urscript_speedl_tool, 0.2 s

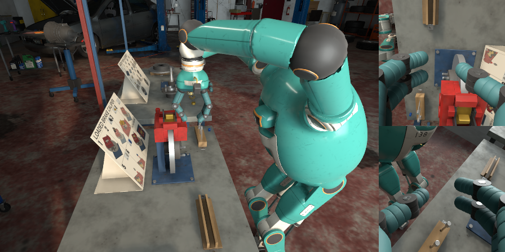R 85 403 1076, 45 46 -76, -74 -28 -61, 27, tips 0 -23 146, 12 22 146, -12 22 146. L 7 323 629, -1 100 0, -100 -1 -10, 30, tips 0 24 145, 12 -23 147, -12 -23 147. Base. Camera 686, 0 49 87, 100 1 0

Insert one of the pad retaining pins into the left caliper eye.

speedl(in_tool([-0.015, -0.004, 0.017, -0.08, 0.09, 0.08]), a=5) # right
rq_move(199) # right
set_thumb([0.000, 0.000, 0.000]) # right
set_index([0.000, 0.000, 0.000]) # right
set_middle([0.000, 0.000, 0.000]) # right
speedl(in_tool([0.000, 0.000, 0.000, 0.00, 0.00, 0.00]), a=5) # left
rq_move(195) # left
set_thumb([0.000, 0.000, 0.000]) # left
set_index([0.000, 0.000, 0.000]) # left
set_middle([0.000, 0.000, 0.000]) # left
set_base([0.000, 0.000, 0.00])
